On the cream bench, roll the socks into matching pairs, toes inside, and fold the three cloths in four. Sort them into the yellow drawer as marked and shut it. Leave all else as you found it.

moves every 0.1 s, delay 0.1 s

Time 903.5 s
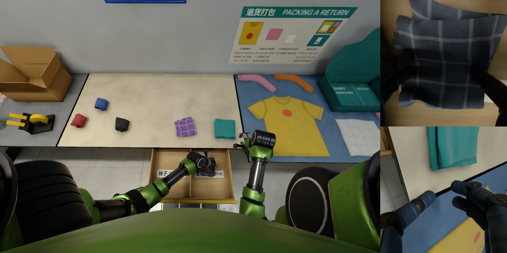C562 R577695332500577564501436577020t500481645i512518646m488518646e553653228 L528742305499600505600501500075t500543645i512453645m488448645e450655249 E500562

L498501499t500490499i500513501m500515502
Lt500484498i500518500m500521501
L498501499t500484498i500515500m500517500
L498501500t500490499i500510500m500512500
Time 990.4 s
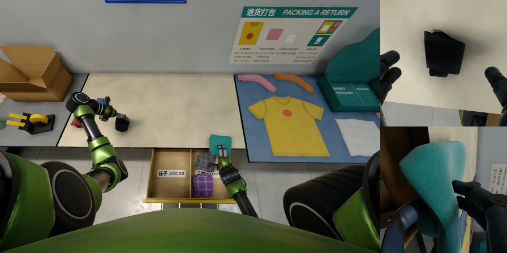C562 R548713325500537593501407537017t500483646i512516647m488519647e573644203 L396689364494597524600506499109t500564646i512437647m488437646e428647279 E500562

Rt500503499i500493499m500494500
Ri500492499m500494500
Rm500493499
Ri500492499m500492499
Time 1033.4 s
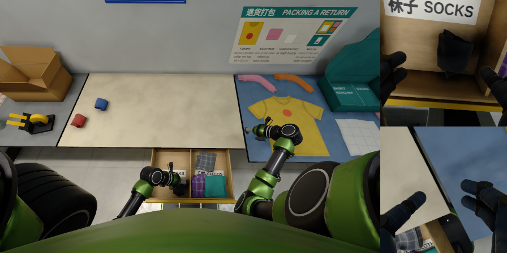C562 R593695341500595531592512462044t500469645i512530647m488530646e559655247 L481718279500600500600500499094t500556645i512445646m488445646e426642204 E500562

hold
L499491503t500503500i500496500m500496500
L498481507t500505500i500494500m500494500
L496467513t500505500m500495500
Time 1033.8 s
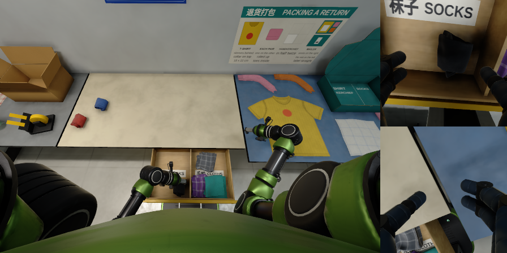C562 R593695341500595531592512462044t500469645i512530647m488530646e559655247 L481716280500600500600500499097t500557645i512444647m488443646e427642204 E500562

L494459519
L489458527502500500500
L483463533503500500500
L476474538504500500500
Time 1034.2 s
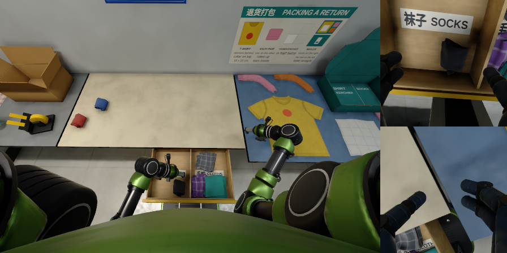C562 R593695341500595531592512462044t500469645i512530647m488530646e559655248 L478703287500600501600500499104t500561645i512440647m488440646e433644204 E500562

L471484542505500501500
L468490544506500501500
L468492544506500501500
L468493544506500500500
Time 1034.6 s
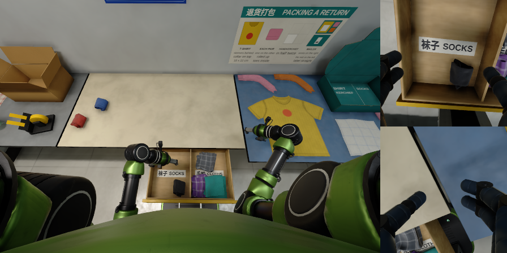C562 R592695341500595531592512462044t500469645i512530647m488530646e558655247 L468697302500600507600500499104t500561645i512440647m488440646e445648211 E500562

L467493544506500501500
L467493544506500501500
L467493544506500501500
L468493544506500500500
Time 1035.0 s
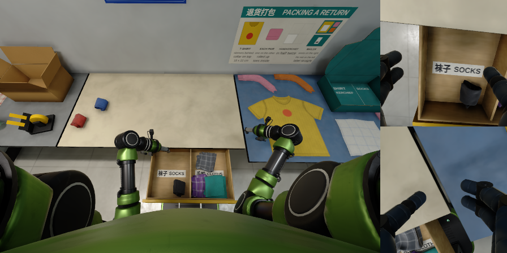C562 R593695340500595531592512462044t500469645i512530647m488530646e559655247 L457695318500599514600500499104t500561645i512440647m488440646e450653224 E500562

L468493544507500500500
L468493543507500501500
L468493543507500501500
L468493544506500501500
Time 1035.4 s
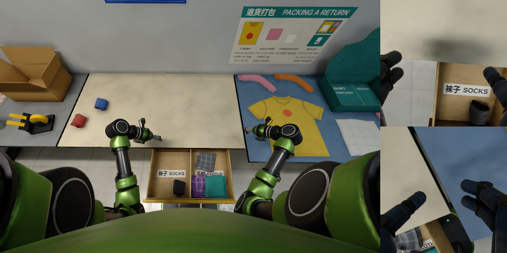C562 R593695340500595531592512462044t500469645i512530647m488530646e559655247 L446692334500597522600500499104t500561645i512440647m488440646e450655239 E500562

L468494545505499500500
L469495545504499500500
L470496546504500500500
L471497546
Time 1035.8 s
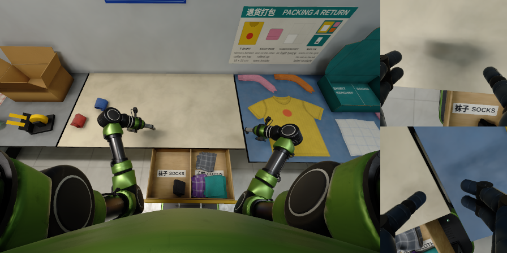C562 R593695340500595531592512462044t500469645i512530647m488530646e559655247 L435691351501596527600500499104t500561645i512440647m488440646e445655254 E500562

L471497547503500501500
L472497547
L472498547502499500500
L472498546503500500500
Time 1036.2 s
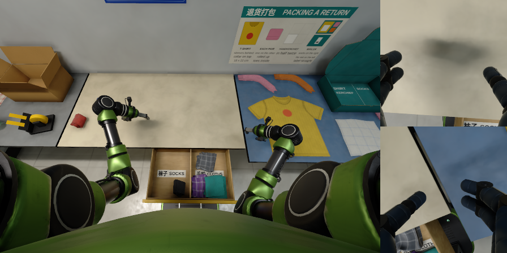C562 R593695340500595531592512462044t500469645i512530647m488530646e559655247 L425690368500595530600500499104t500561645i512440647m488440646e439652270 E500562

L471498546
L471497547503500501500
L472497545
L477497538502500500500
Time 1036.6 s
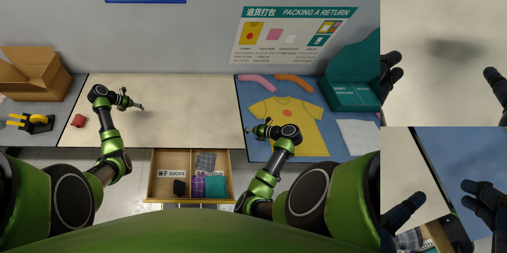C562 R593695340500595531592512462044t500469645i512530647m488530646e559655247 L415690385500595533600500499104t500561645i512440647m488440646e432646285 E500562

L482497529502500500500
L490498516
hold
hold
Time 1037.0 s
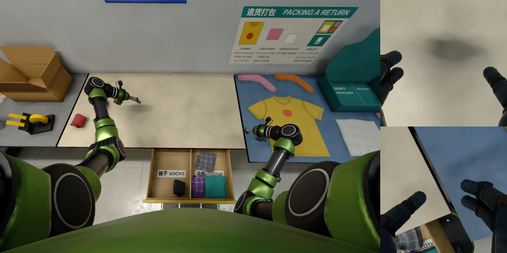C562 R593695340500595531592512462044t500469645i512530647m488530646e559655246 L409689394501594534600500499104t500561645i512440647m488440646e426638296 E500562

hold
hold
L500499500
hold
B500503500
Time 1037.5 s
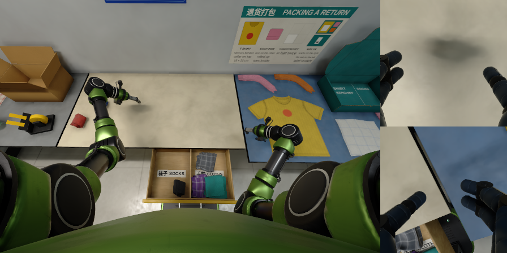C562 R593695340500595531592512462044t500469645i512530647m488530646e559655247 L409689395500594534600500499104t500561645i512440647m488440646e426638296 E500562

B502512500
B503525500
B505537500
B506547500
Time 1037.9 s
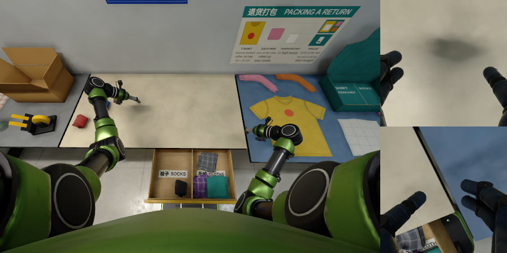C562 R591696340499595531592513462044t500469645i512530647m488530646e556655247 L408688395500594534600501499104t500561645i512440647m488440646e423638297 E500562

B507555500
B508560500
B508560500
B507558500
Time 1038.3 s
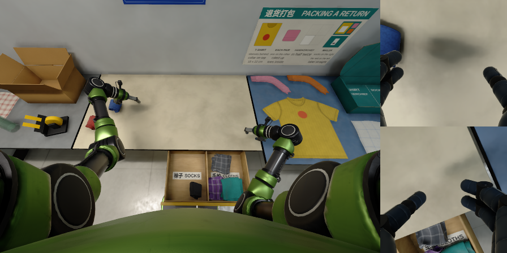C562 R592695340500595531592512462044t500469645i512530647m488530646e559655247 L409689395500594534600500499104t500561645i512440647m488440646e426638297 E500562

B507553500
B506545500
B505535500
B503523500
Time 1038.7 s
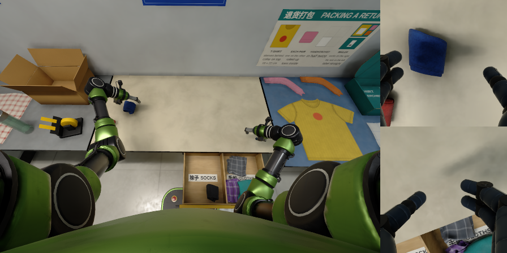C562 R593695340500595531592512462044t500469645i512530647m488530646e560655246 L410689395501594534600500499104t500561645i512440647m488440646e427638296 E500562

B501510500
hold
hold
hold
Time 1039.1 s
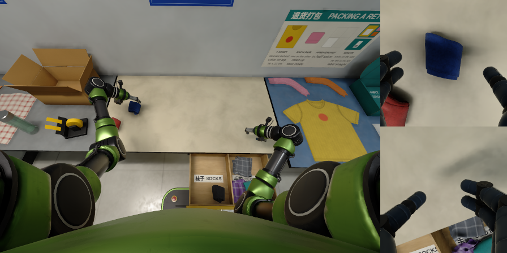C562 R594695340500595531592512462044t500469645i512530647m488530646e560655246 L410689395501594534600500499104t500561645i512440647m488440646e428638296 E500562

hold
hold
hold
hold
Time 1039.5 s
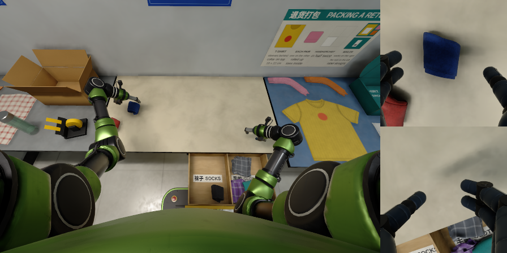C562 R593695340500595531592512462044t500469645i512530647m488530646e559655247 L409689395500594534600500499104t500561645i512440647m488440646e426638296 E500562

hold
hold
hold
hold
